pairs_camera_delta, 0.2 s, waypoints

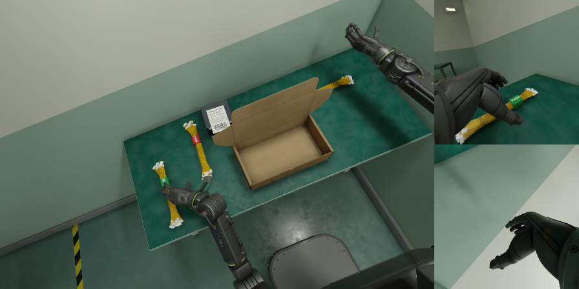R 503 -397 881, 14 -94 31, -97 -6 24, 73, tips 13 -3 105, 18 82 105, 3 82 105, -10 82 102, -23 82 89. L -148 147 945, -22 -23 95, 97 -4 22, 73, tips 13 4 105, 18 -82 105, 3 -82 105, -10 -83 102, -23 -82 89. Base. Camera 1002, -14 -38 -91

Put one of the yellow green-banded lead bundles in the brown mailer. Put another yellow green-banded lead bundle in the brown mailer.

R: position x=+5 y=+53 z=+103 rotation rx=-29.1 ry=-19.0 rz=+28.0 grip=+1 thumb thumb_x=+0 thumb_y=-1 thumb_z=+0 middle middle_x=+0 middle_y=+0 middle_z=+0 ring ring_x=+0 ring_y=+1 ring_z=+0 little little_x=+0 little_y=+2 little_z=-1 | L: position x=-38 y=+18 z=+21 rotation rx=-17.8 ry=+6.1 rz=+0.3 grip=-1 thumb thumb_x=+0 thumb_y=+0 thumb_z=+0 middle middle_x=+0 middle_y=+0 middle_z=+0 ring ring_x=+0 ring_y=+0 ring_z=+0 little little_x=+0 little_y=-2 little_z=-1 | base forward=+0 left=-1 turn_left=+0.0
